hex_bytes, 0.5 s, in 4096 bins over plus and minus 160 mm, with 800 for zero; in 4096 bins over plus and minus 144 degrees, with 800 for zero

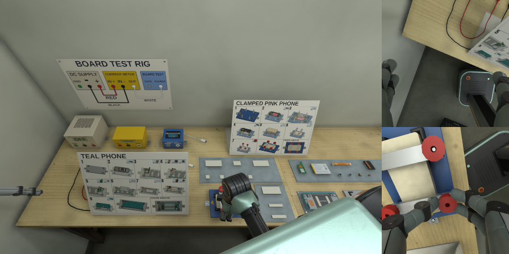R 142 774 223, 0 100 0, -18 0 -98, 17, tips 0 -17 145, 12 15 146, -12 20 146. L -524 524 173, -6 98 16, 94 0 34, 126, tips 0 75 145, 12 -74 147, -12 -74 147. Base. Head -20 49. Camera 833, 0 76 65, 100 0 0

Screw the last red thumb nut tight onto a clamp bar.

80C8358028027FDB5BFB38007F780980080580780081A801800800800800800800000800800800800800800800800800800800800800800
